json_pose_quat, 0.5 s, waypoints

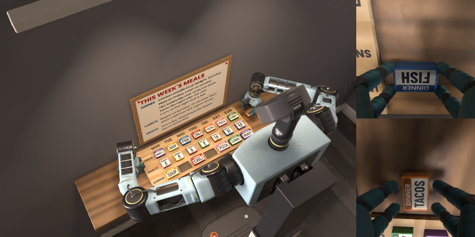R 442 -256 34, -1 0 -100, -100 -7 1, 46, tips 19 -31 131, 19 31 131, -19 31 131, -19 -31 131. L 436 434 30, 4 0 -100, 1 100 0, 54, tips 19 35 131, 19 -35 131, -19 -35 131, -19 35 131. Base. Camera -304 565 1461, 51 -27 -82, -50 -87 -3
{"right": {"position": [0.442, -0.256, 0.034], "rotation": [0.003, 0.730, -0.683, -0.001], "gripper": 0.046, "thumb": [0.019, -0.031, 0.131], "index": [0.019, 0.031, 0.131], "middle": [-0.019, 0.031, 0.131], "ring": [-0.019, -0.031, 0.131]}, "left": {"position": [0.436, 0.434, 0.030], "rotation": [0.020, 0.004, 1.000, 0.000], "gripper": 0.054, "thumb": [0.019, 0.035, 0.131], "index": [0.019, -0.035, 0.131], "middle": [-0.019, -0.035, 0.131], "ring": [-0.019, 0.035, 0.131]}, "base": [0.000, 0.000, 0.000]}

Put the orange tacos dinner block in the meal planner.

{"right": {"position": [0.441, -0.256, 0.020], "rotation": [0.002, 0.731, -0.683, -0.001], "ring": [-0.019, -0.032, 0.131]}, "left": {"position": [0.436, 0.434, 0.019], "rotation": [0.023, 0.004, 1.000, 0.001], "gripper": 0.040, "thumb": [0.019, 0.019, 0.128], "index": [0.019, -0.009, 0.125], "middle": [-0.019, -0.009, 0.125], "ring": [-0.019, 0.010, 0.125]}}
